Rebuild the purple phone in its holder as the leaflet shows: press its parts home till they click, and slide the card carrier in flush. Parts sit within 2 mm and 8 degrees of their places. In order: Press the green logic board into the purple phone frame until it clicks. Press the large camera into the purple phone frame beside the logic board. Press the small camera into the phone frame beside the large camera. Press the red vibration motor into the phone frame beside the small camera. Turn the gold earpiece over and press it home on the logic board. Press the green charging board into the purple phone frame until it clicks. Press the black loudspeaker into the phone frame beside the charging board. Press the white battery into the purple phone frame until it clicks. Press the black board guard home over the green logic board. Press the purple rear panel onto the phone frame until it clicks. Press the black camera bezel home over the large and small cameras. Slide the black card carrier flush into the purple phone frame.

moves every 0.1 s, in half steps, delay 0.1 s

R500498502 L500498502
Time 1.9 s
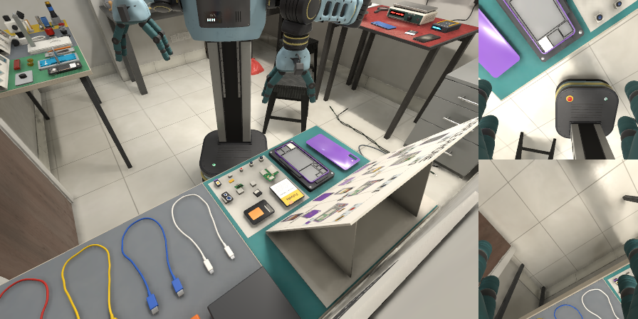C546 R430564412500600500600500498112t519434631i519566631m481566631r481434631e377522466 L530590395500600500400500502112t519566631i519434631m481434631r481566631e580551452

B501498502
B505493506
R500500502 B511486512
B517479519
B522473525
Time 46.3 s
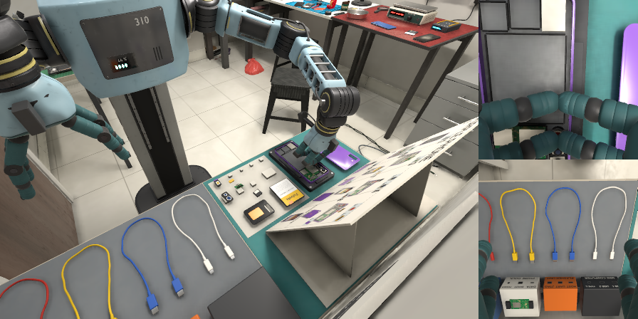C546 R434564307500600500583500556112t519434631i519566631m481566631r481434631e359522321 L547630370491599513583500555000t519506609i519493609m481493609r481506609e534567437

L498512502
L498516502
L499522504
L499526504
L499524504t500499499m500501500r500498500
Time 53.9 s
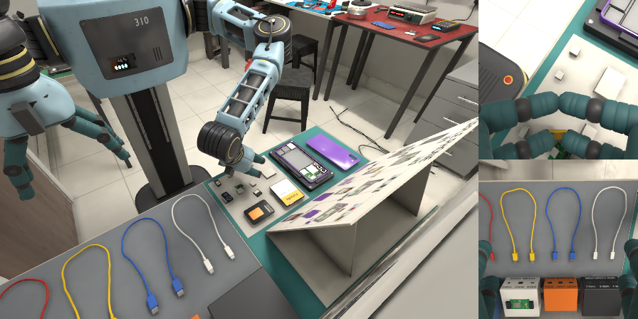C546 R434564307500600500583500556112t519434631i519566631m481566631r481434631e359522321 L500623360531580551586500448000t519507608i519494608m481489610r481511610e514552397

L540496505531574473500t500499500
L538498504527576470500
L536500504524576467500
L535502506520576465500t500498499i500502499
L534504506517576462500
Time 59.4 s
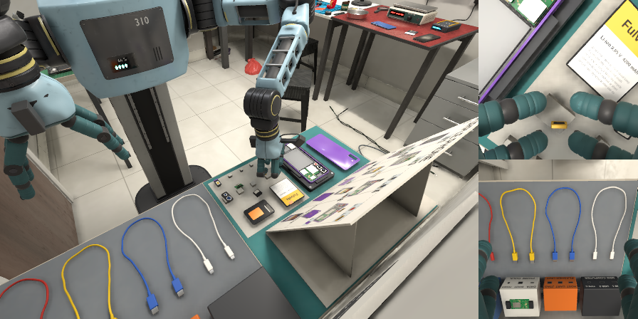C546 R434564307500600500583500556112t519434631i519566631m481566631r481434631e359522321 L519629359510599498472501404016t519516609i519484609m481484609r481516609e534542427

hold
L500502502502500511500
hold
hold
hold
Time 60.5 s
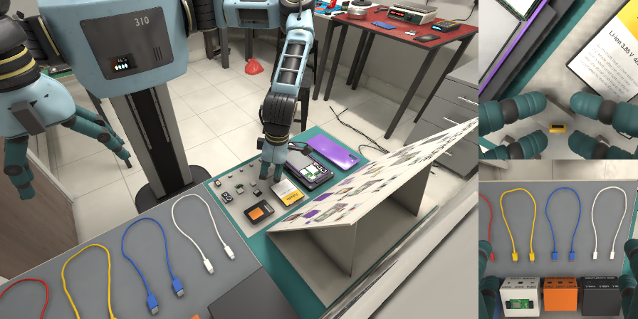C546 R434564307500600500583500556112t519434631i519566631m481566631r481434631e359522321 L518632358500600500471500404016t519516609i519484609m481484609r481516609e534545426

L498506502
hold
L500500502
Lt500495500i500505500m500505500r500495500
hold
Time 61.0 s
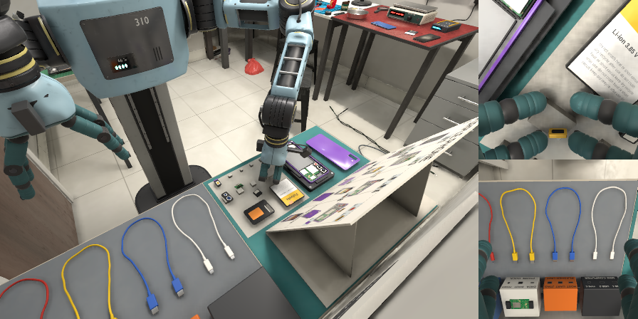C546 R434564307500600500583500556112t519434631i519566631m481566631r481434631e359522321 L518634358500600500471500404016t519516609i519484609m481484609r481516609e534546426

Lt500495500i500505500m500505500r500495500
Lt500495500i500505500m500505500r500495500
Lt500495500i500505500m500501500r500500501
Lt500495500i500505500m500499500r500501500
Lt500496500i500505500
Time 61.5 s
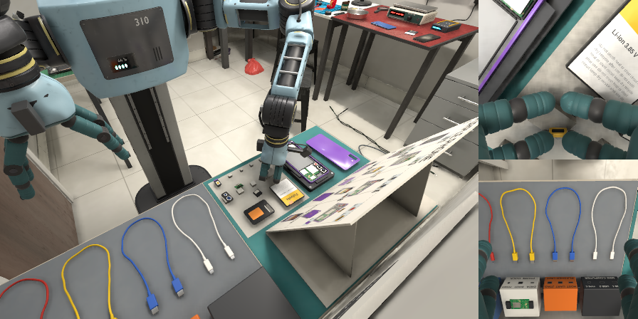C546 R434564307500600500583500556112t519434631i519566631m481566631r481434631e359522321 L518633358500600500471500404000t519507609i519492609m481489610r481511610e534546426

Lt500499499i500501499m500503498r500497498
Li500502498m500505498r500495498
Lt500499499
Lt500499499
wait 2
L500496502
L500492502498500498500
L500490502497496491500
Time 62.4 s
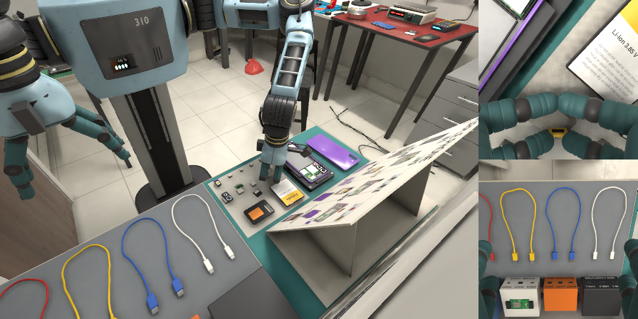C546 R434564307500600500583500556112t519434631i519566631m481566631r481434631e359522321 L518633359500600500471500404000t519506609i519493609m481489610r481511610e534545426

L500490502495492481500
L499490504492484464500
L499490506489478447500
L499488508487472433500
L499488508489468421500
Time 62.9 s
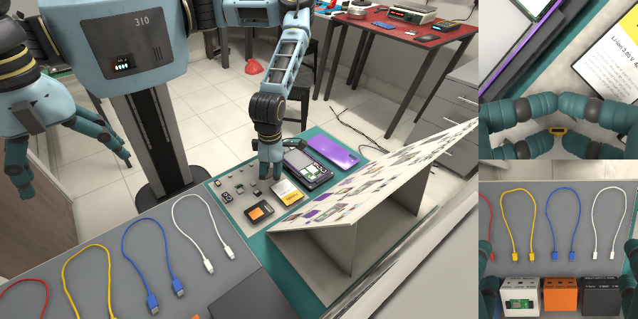C546 R434564307500600500583500556112t519434631i519566631m481566631r481434631e359522321 L519631359522597496480501402000t519506609i519493609m481489610r481511610e532541423

L497486506492466415500
L495488505495466412500e419512377
L493490503498468416500r500496498
L491492503500470425500
L491494503502476441500
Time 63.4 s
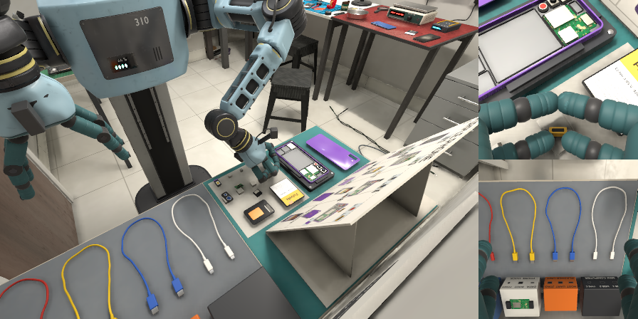C546 R434564307500600500583500556112t519434631i519566631m481566631r481434631e360522321 L520629360573568504505501400000t519506609i519493609m481489610r481511610e518544401

L491498503503484458500
L495500503502492474500
L497504504502496488500m500501500
hold
hold
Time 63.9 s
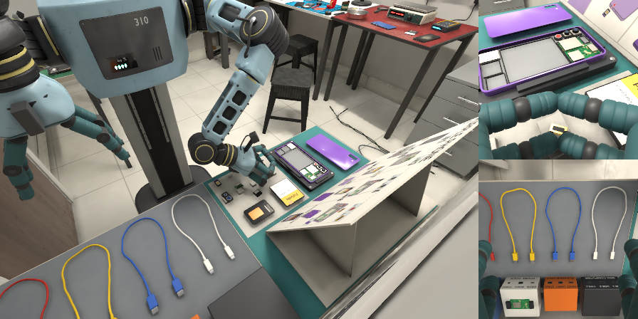C546 R434564307500600500583500556112t519434631i519566631m481566631r481434631e359522321 L519628361586548513515500401000t519506609i519493609m481493608r481507608e510550394

L502502502t500501500i500499499m500498500r500501500
Lt500506500i500494500m500494501r500505501
Lt500509501i500491501m500492501r500508501
Lm500493501
L500498502t500505500r500505500
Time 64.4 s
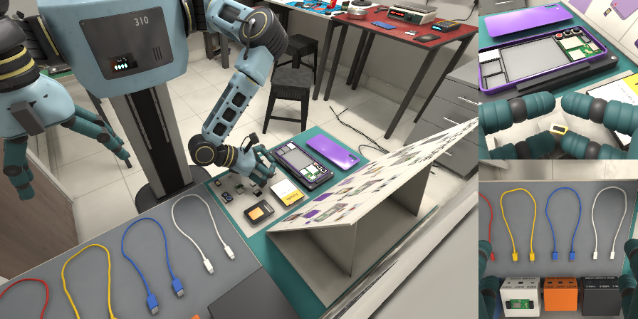C546 R434564307500600500583500556112t519434631i519566631m481566631r481434631e359522321 L519629361586548513515500401010t519513609i519487609m481487609r481513609e510550394

Li500498500
hold
hold
L500496502
L500494502
L500490502
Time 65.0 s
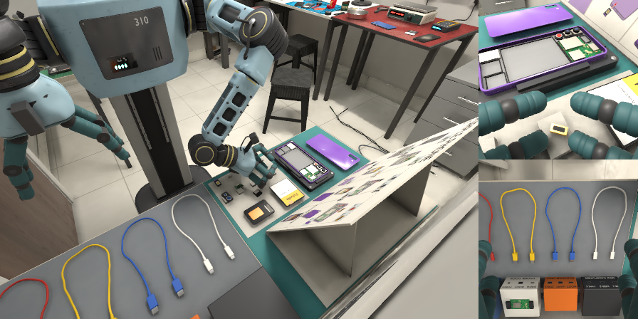C546 R434564307500600500583500556112t519434631i519566631m481566631r481434631e359522321 L519628361586549513515500401016t519516609i519484609m481484609r481516609e510549394

L500488502
L500490502
hold
hold
hold
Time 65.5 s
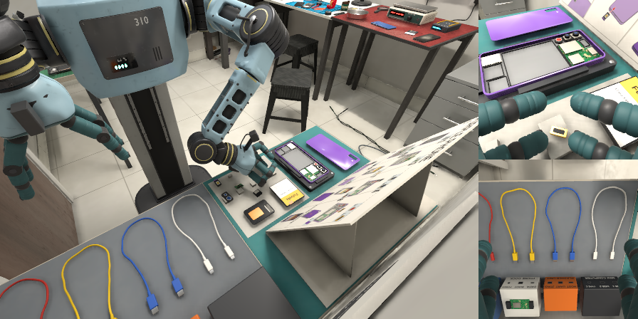C546 R434564307500600500583500556112t519434631i519566631m481566631r481434631e359522321 L519627361586549513515500401016t519516609i519484609m481484609r481516609e511548394

L495502503497504520500
L491504503495510542500
L489506504494514562500
L489504504494518572500
L488504502493518578500
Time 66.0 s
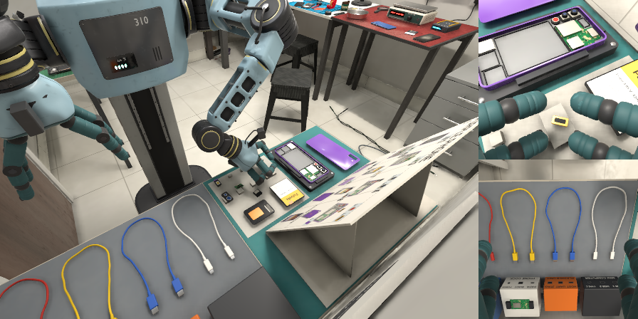C546 R434564307500600500583500556112t519434631i519566631m481566631r481434631e359522321 L517628361569572506508501400016t519516609i519484609m481484609r481516609e520543403

L488504502495518578500
L488504500497518579500
L489504502501518577500
L488504502501518575500
L488506502503516567500
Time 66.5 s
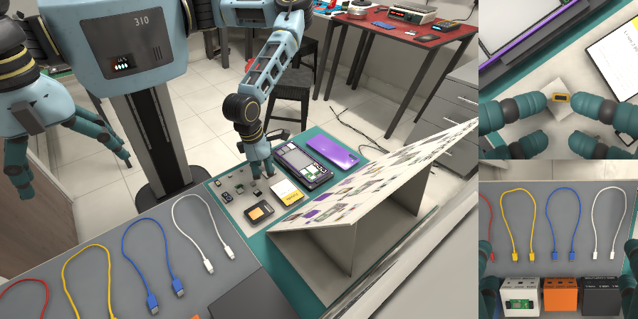C546 R434564307500600500583500556112t519434631i519566631m481566631r481434631e359522321 L513630361521598500494501400016t519516609i519484609m481484609r481516609e532543423

L492504501502510547500
L496500499500506526500
hold
hold
hold
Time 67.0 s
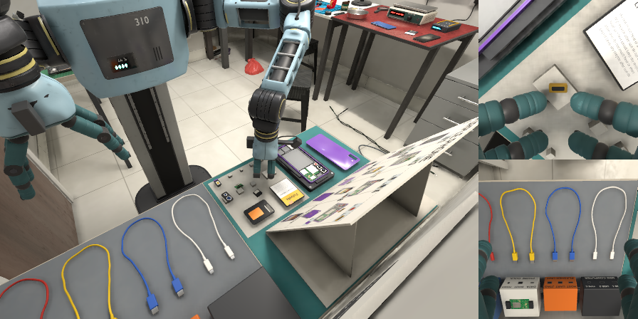C546 R434564307500600500583500556112t519434631i519566631m481566631r481434631e359522321 L512631360500600500489500401016t519516609i519484609m481484609r481516609e534545428

hold
L500508502
L498514502
L498518502500498500500
L498516502
L500512502
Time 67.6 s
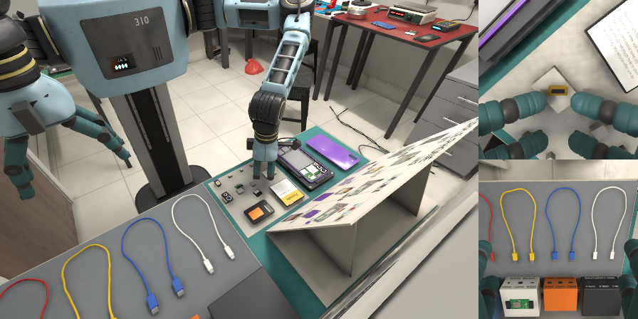C546 R434564307500600500583500556112t519434631i519566631m481566631r481434631e359522321 L512633361500600500490500401016t519516609i519484609m481484609r481516609e534547427

L500508502
L500504502
L500502502
hold
Lt500495500i500505500m500505500r500495500
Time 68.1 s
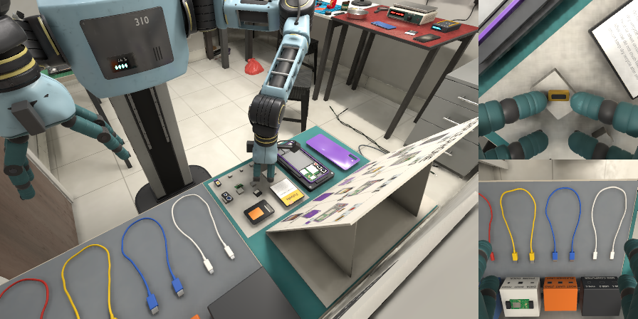C546 R434564307500600500583500556112t519434631i519566631m481566631r481434631e359522321 L512635361500600500490500400016t519516609i519484609m481484609r481516609e534547427

hold
Lt500495500i500505500m500505500r500495500
Lt500495500i500505500m500505500r500495500
Lt500501500i500500499m500505500r500495500
Li500499500m500505500r500495500
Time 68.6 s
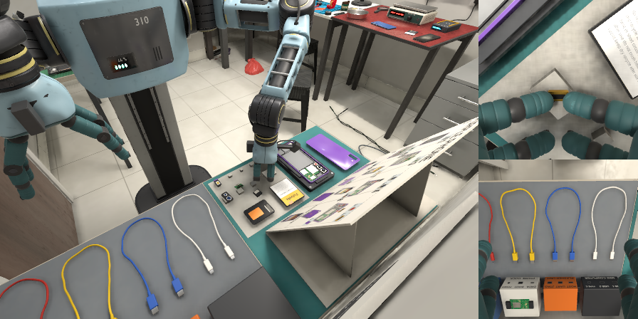C546 R434564307500600500583500556112t519434631i519566631m481566631r481434631e359522321 L512634361500600500490500400006t519511609i519489610m481491609r481509609e534547427

Lm500505500r500495500
Lt500498499i500503499m500501498r500499499
Lt500495498i500506497m500503496r500497497
Lt500494497i500507496m500505495r500495495
hold
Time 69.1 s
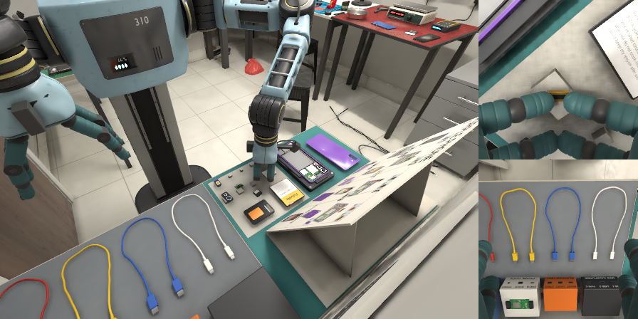C546 R434564307500600500583500556112t519434631i519566631m481566631r481434631e359522321 L512634361500600500490500400006t519511609i519489609m481494608r481506608e534547427

Li500508495m500505496
Lt500495497
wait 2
L500494502
L500486502500496500500
L506474499498476500500
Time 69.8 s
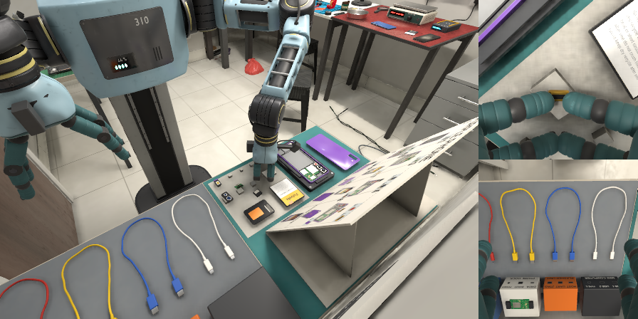C546 R434564307500600500583500556112t519434631i519566631m481566631r481434631e359522321 L512634361500600500491500400005t519511609i519489609m481494608r481506608e534547427

L517468497498454500500e501482506
L529468495496434499500
L540472493496424499500
L550476490496420499500
L557482489496418497500
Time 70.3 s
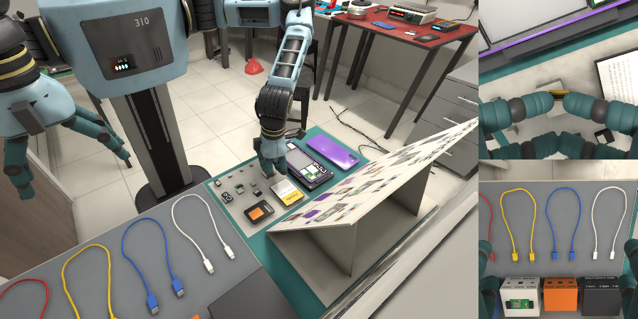C546 R434564307500600500583500556112t519434631i519566631m481566631r481434631e360522321 L518628359501600497535497406005t519511609i519489609m481494608r481506608e535544430

L559486488496418497500
L559490488496418497500
L561492488496418497500
L561494488499418496500
L563496488499418496500e495498483
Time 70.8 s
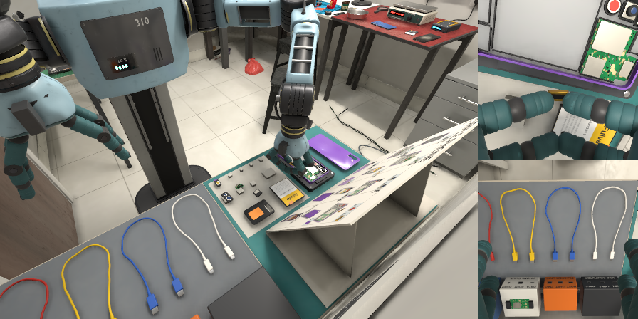C546 R434564307500600500583500556112t519434631i519566631m481566631r481434631e360522321 L531626356504600497582495443006t519511609i519489610m481494608r481506608e535544430

L561498488499420496500e493498479
L561502488499420494500
L561504488499418494500
L559506488499418494500
L557506489499418494500
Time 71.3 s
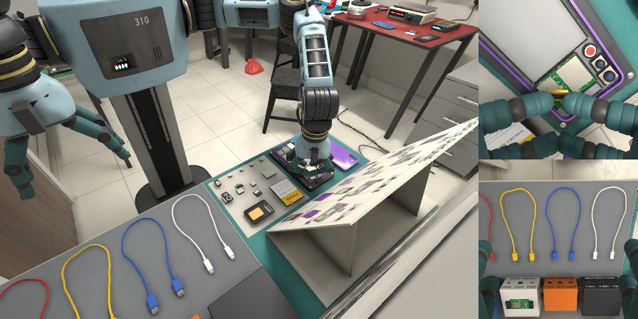C546 R434564307500600500583500556112t519434631i519566631m481566631r481434631e359522321 L545626353508600501600492500006t519511609i519489610m481494608r481506608e534545425

L550510490499418494500
L544514491501422494500
L532518493501434494500
L519520497501452496500i500509493
L506514499500472498500
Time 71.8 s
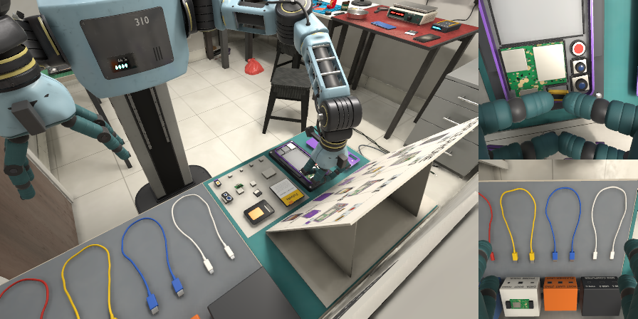C546 R434564307500600500583500556112t519434631i519566631m481566631r481434631e359522321 L554630351509599506586489550006t519511609i519489610m481494608r481506608e531549418

L502508502
hold
hold
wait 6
L500500502498498500500
L500502500498496500500
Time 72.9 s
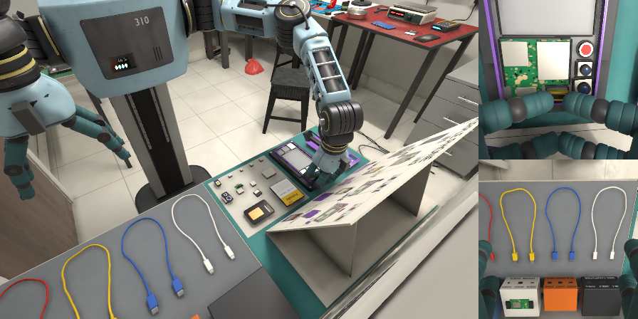C546 R434564307500600500583500556112t519434631i519566631m481566631r481434631e359522321 L554631352509599507583489555006t519511609i519489610m481494608r481506608e530549418

hold
L498502502t500497499i500507495m500503498r500497498
Lt500499499i500502498m500501499r500499499
L498500502t500501500i500499500m500499500r500501500
Lt500502499i500497500m500498500r500503500
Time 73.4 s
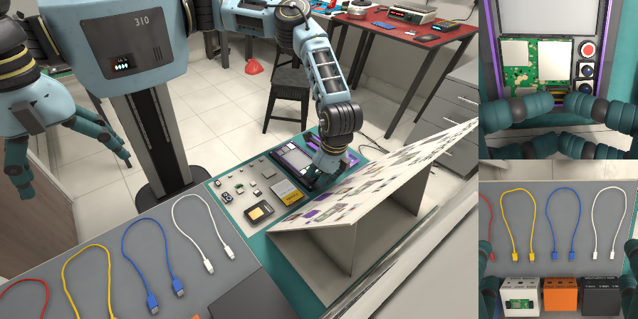C546 R434564307500600500583500556112t519434631i519566631m481566631r481434631e359522321 L554632351509599506582489556006t519511609i519489609m481494608r481506608e530550418

Lm500498500r500502500
Lt500501500i500499500m500496500r500504500
Lm500496501r500504501
hold
hold
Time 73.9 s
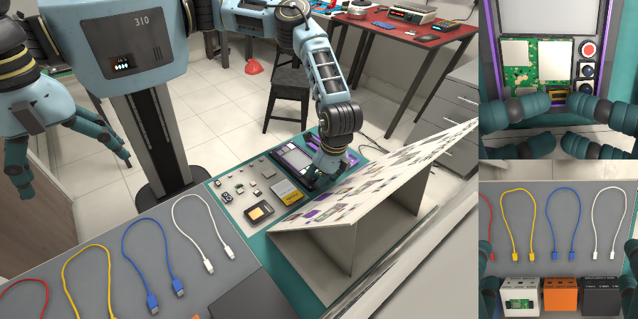C546 R434564307500600500583500556112t519434631i519566631m481566631r481434631e359522321 L554632351509599506582489556010t519513609i519487609m481490608r481511608e530550418

L500494502497500504500m500498500
L500492502494502509500m500499500
L500494502492504513500
L499500504489504514500
L499502504492502511500
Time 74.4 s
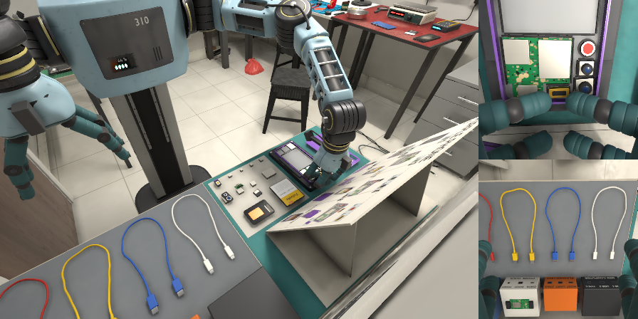C546 R434564307500600500583500556112t519434631i519566631m481566631r481434631e359522321 L554631351504600503583495555009t519513609i519487609m481488609r481512609e531550420

hold
hold
L498498502t500495500i500505500m500505500r500495500
hold
Lt500495500i500505500
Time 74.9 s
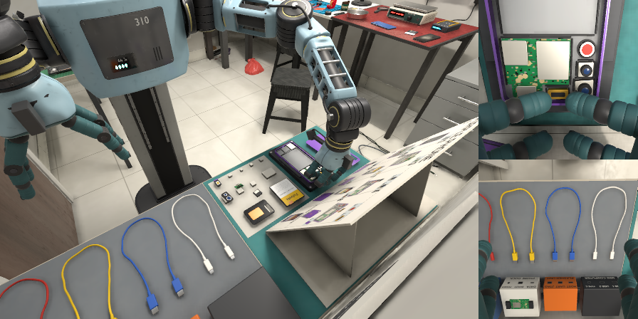C546 R434564307500600500583500556112t519434631i519566631m481566631r481434631e359522321 L554631351500600500584500555005t519510609i519489609m481490609r481510609e532551421

Lt500495500i500505500m500505500r500495500
Lt500499499i500501499m500501499r500499499
L498502502t500498498i500504497m500504497r500496497
L498504502t500499499i500503498m500503498r500497498
L498510502
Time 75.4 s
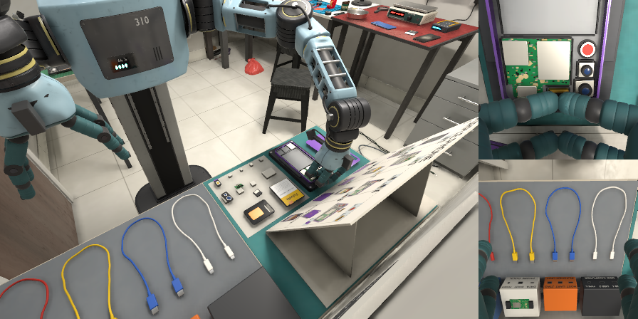C546 R434564307500600500583500556112t519434631i519566631m481566631r481434631e359522321 L554632351500600500584499555000t519506608i519494608m481494608r481506608e532551420

L500514502
L500520502t500498499i500503498m500503498r500497498
L500526502t500496498i500506497m500506496r500494496
L500526502i500507496m500507495r500493495
L500520502i500506498
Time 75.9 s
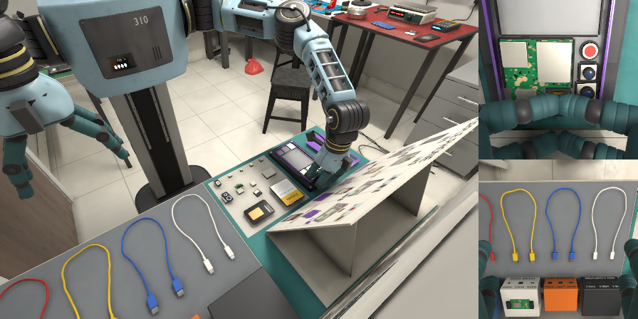C546 R433564307500600500583500556112t519434631i519566631m481566631r481434631e360522321 L554633351500600501584500555000t519505606i519495606m481494608r481506608e531552419

L500510502
L500500502
L500490502
L500482502498500500500
L500482502
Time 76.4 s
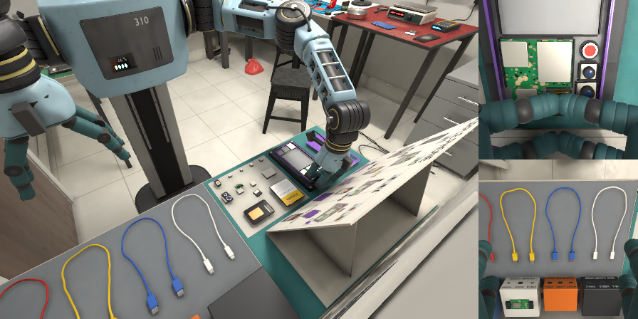C546 R434564307500600500583500556112t519434631i519566631m481566631r481434631e360522321 L554632351500600501584500555000t519506608i519494608m481494608r481506608e532551420

Lt500496498i500506496m500506496
hold
hold
hold
L494490501498500498500
L486482502494500497500
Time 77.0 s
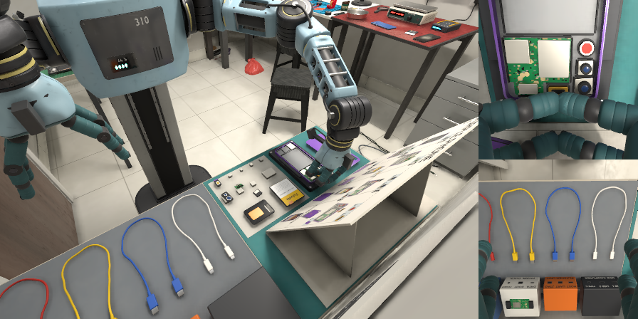C546 R434564307500600500583500556112t519434631i519566631m481566631r481434631e359522321 L554630351500600500584500555000t519506608i519495608m481494608r481506608e532550421

L464476500489500494500t500499500i500502499m500502499r500498499
L441478498483500491500t500500499i500501499m500501499r500499499e512468535
L414482496480502488500t500502500i500499500m500499500r500501500e512466537
L393484494476502486500t500504500i500496500m500496500r500504500
L378488492476502486500t500505500i500494500m500495500r500505500
